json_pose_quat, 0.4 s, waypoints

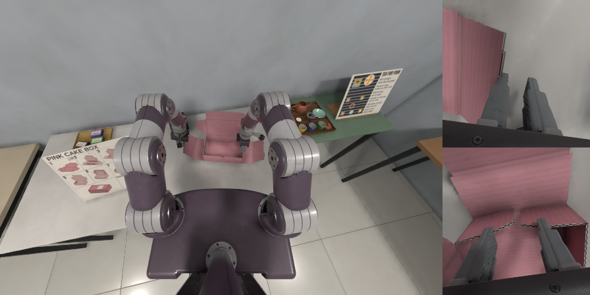R 471 -131 79, 1 0 -100, -100 7 -1, 51. L 484 248 83, 0 17 -98, 7 98 17, 21. Base. Head 0 60. Camera 9 1 861, 50 0 -87, 0 -100 0
{"right": {"position": [0.471, -0.131, 0.079], "rotation": [0.004, -0.682, 0.732, -0.004], "gripper": 0.051}, "left": {"position": [0.484, 0.248, 0.083], "rotation": [0.001, -0.034, -0.996, -0.087], "gripper": 0.021}, "base": [0.000, 0.000, 0.000], "head": [0.000, 1.046]}

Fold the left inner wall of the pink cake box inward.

{"right": {"position": [0.467, -0.131, 0.072], "rotation": [-0.001, -0.681, 0.733, 0.002]}, "left": {"position": [0.486, 0.234, 0.085], "rotation": [-0.002, -0.038, -0.996, -0.086], "gripper": 0.025}}
